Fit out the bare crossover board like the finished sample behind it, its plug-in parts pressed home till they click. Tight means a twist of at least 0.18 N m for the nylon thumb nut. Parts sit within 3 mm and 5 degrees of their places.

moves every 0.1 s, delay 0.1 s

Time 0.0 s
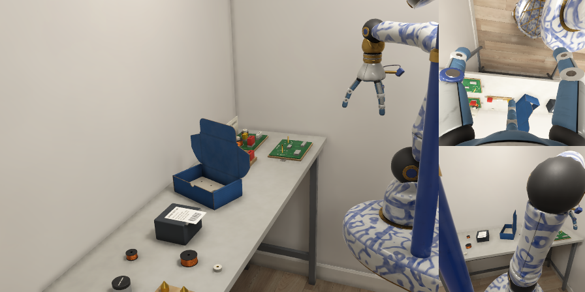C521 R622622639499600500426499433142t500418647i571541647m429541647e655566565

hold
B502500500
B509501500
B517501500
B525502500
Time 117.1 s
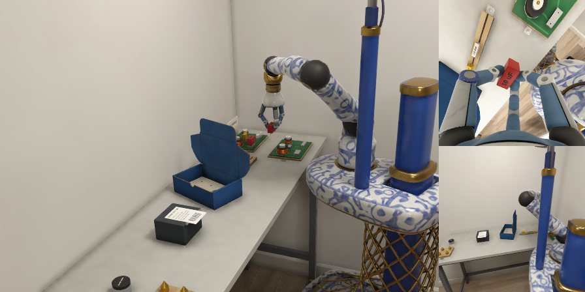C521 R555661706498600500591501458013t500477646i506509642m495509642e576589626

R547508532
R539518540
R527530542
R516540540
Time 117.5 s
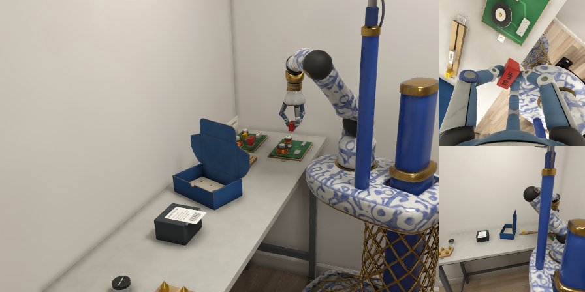C521 R572669721498600499591501458013t500477646i506509642m495509642e574581643

R509545533501500499500
R506544524
R503535514
R502525506
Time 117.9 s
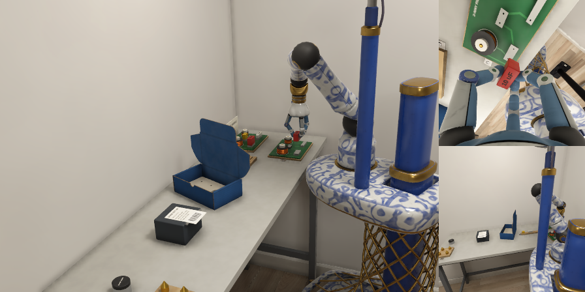C521 R575685731499600498590500457013t500477646i506509642m495509642e568582662

R501513501
hold
hold
hold
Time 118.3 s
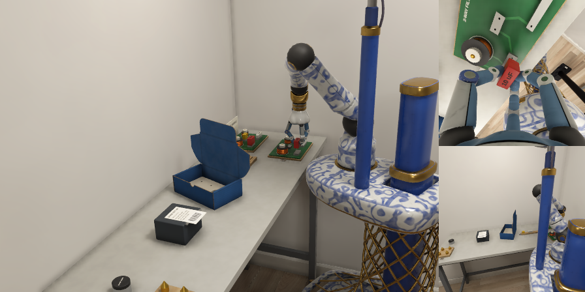C521 R576690731499600499590501457013t500477646i506509642m495509642e567583663

R500506500500501501500
R500512500501501502500
R500511500
R500507500
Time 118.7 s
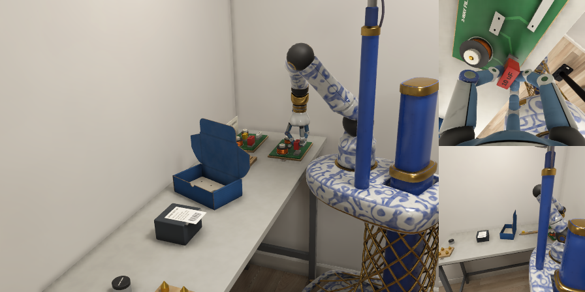C521 R576694731497600500590503457013t500477646i506509642m495509642e566583665

R500506500
R500507500
R500508500i470477468
R500511500
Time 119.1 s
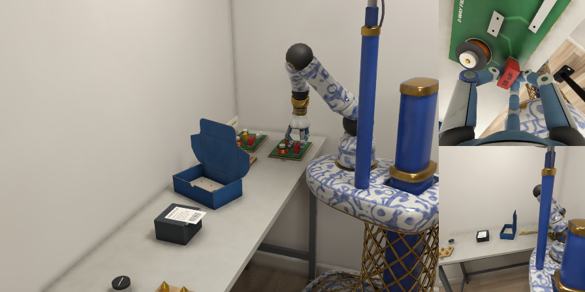C521 R576695731497600501590503457013t500478645i506509642m496509642e566583667

R500514500
R500513500m529476468
R500513500
Rm529476469
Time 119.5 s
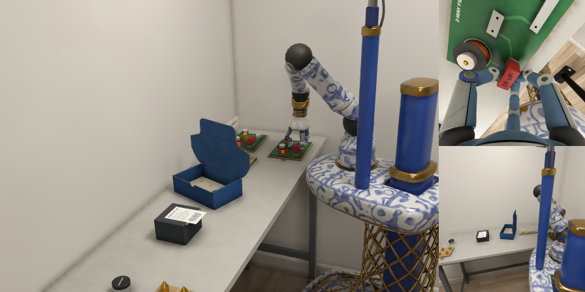C521 R575697731496600501590504457013t500478645i505510642m496510641e565584668

R500509500
R500505500
R500503500
R501501500
R501500500m529476468
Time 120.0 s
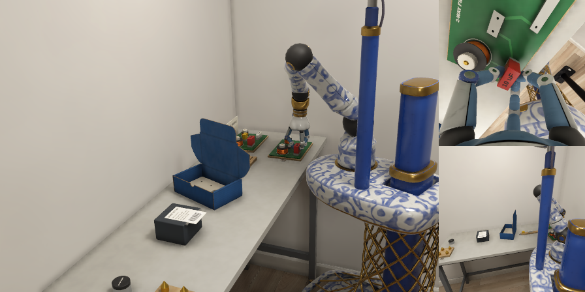C521 R575697731497600501590503457013t500478645i505510642m496510642e566584667

Ri470476467
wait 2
Rt500519491i483486486m517486486
Rt500499500i499500500m501500500
Ri501500500m499500500
Rt500499500i501501500m499501500
Rt500499500i501501500m499501500
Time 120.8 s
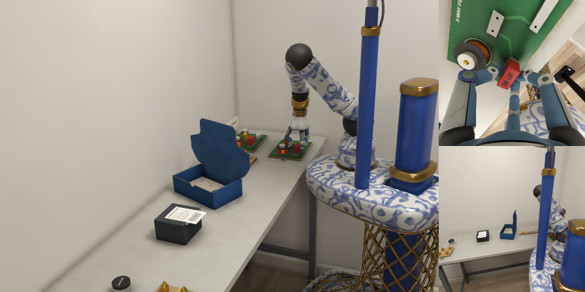C521 R575697731497600501590503457018t500475645i508511643m494511643e565584667

Rt500498500i501501500m499501500
Rt500491500i513505502m486505502
Rt500488501i516506503m483506503
Rt500491501i516504503m483504503
Rt500498501i510502502m489502502
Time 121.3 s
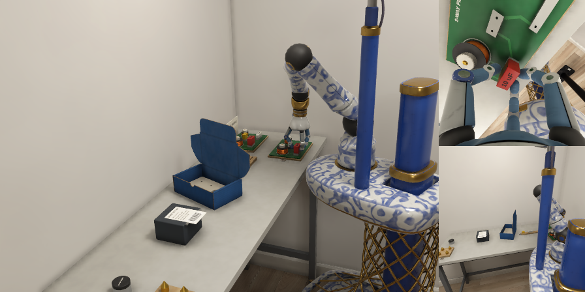C521 R576697731497600500590503457043t500464646i521516646m479516645e565584667

R500494500t500503500m494500501
R500484500t500504500i503500500
R495474496m498500500
R487467490
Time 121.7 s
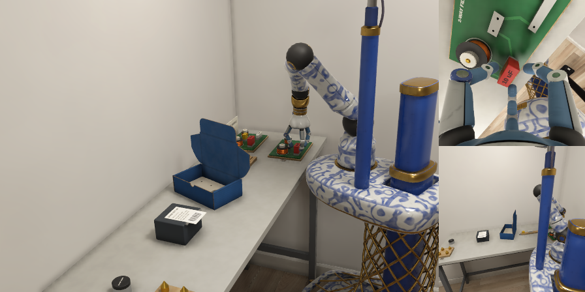C521 R575690731497600501590503457047t500468646i527516646m474516646e568581663

R475468482499500499500i501500500
R461475473
R452483466499500498500
R449490464499500498500
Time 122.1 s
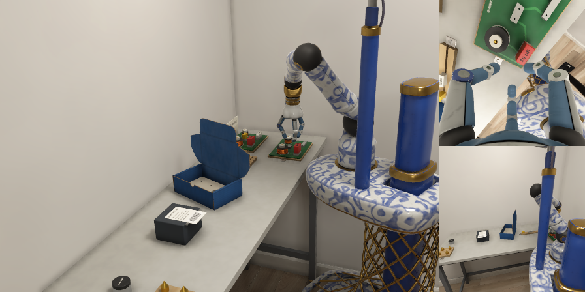C521 R559679721499600500590501457048t500468646i527516646m473516646e570583646

R448495463
R448498463499499499500
R448500463499499498500e491520478
R447502463499500498500e489521482
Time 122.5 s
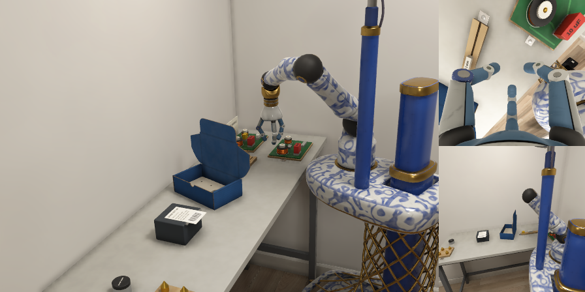C521 R539677708502600499590498457048t500468646i527516646m473516646e567591634

R447504463499500499500e488520487
R448506463498500499500e487521491
R451510464e486521494
R456515468499499500500e486521496
